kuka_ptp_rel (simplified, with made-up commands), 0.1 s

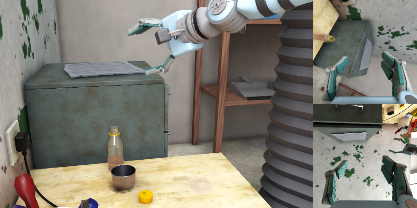R joints 22 3 59 83 -67 -90, 499 -28 402, 39 89 -22, -91 41 7, 89. L joints -19 29 90 7 -3 -63, 415 372 335, 93 2 -37, 37 8 93, 88. Torso joints 306. Camera -79 860 414, 65 -70 -29, -73 -68 0

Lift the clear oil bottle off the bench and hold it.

R: PTP_REL {A1 1.03, A2 -0.24, A3 -2.57, A4 1.49, A5 -0.68, A6 -2.95}
R: GRIP(89.7)
L: PTP_REL {A1 1.15, A2 -0.65, A3 1.07, A4 -2.04, A5 -4.37, A6 8.01}
L: GRIP(83.4)
